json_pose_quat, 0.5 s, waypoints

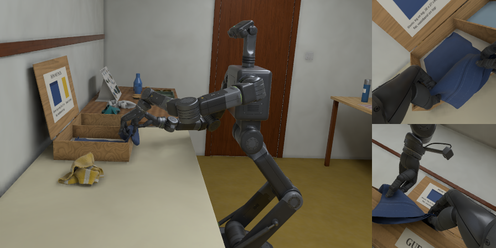R 574 -77 947, 86 32 -41, 38 14 91, 0, tips 14 33 125, 22 47 125, 3 48 126, -13 47 122, -28 49 109. L 590 58 932, 0 0 -100, -100 0 0, 9, tips 15 -28 124, 21 -51 126, 4 -52 126, -13 -51 121, -28 -90 109. Base. Camera 448 1896 1447, -8 -97 -24, -100 7 5
{"right": {"position": [0.574, -0.077, 0.947], "rotation": [0.312, 0.479, 0.689, 0.446], "gripper": 0.000, "thumb": [0.014, 0.033, 0.125], "index": [0.022, 0.047, 0.125], "middle": [0.003, 0.048, 0.126], "ring": [-0.013, 0.047, 0.122], "little": [-0.028, 0.049, 0.109]}, "left": {"position": [0.590, 0.058, 0.932], "rotation": [0.001, -0.708, 0.706, 0.002], "gripper": 0.009, "thumb": [0.015, -0.028, 0.124], "index": [0.021, -0.051, 0.126], "middle": [0.004, -0.052, 0.126], "ring": [-0.013, -0.051, 0.121], "little": [-0.028, -0.090, 0.109]}, "base": [0.000, 0.000, 0.000]}

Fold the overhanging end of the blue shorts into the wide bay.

{"right": {"position": [0.575, -0.077, 0.947], "thumb": [0.021, 0.076, 0.101], "index": [0.018, 0.025, 0.112], "middle": [0.005, 0.035, 0.119], "little": [-0.027, 0.049, 0.109]}, "left": {"position": [0.589, 0.058, 0.937], "rotation": [0.000, -0.709, 0.706, 0.002], "gripper": 0.000, "thumb": [0.016, -0.035, 0.123], "index": [0.021, -0.044, 0.124], "middle": [0.004, -0.049, 0.125], "ring": [-0.013, -0.050, 0.121]}}
